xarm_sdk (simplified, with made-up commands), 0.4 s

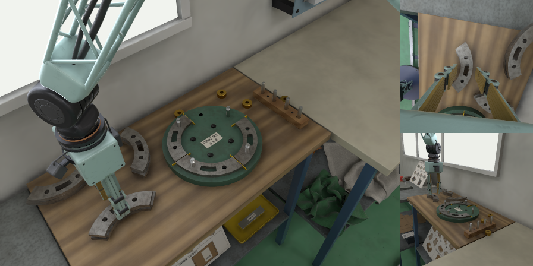R 465 -697 887, 0 0 -100, -1 -100 0, 58. Base. Camera 554 -224 1585, -41 -53 -74, -76 65 -5
arm.set_servo_cartesian([465.1, -697.1, 887.3, -179.9, 0.0, -0.7])
arm.set_gripper_position(280)
base.move(0.0, 0.0, 0.0)

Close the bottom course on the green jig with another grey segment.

arm.set_servo_cartesian([464.4, -697.5, 881.1, -180.0, -0.2, -0.7])
base.move(-0.1, 0.0, 0.0)
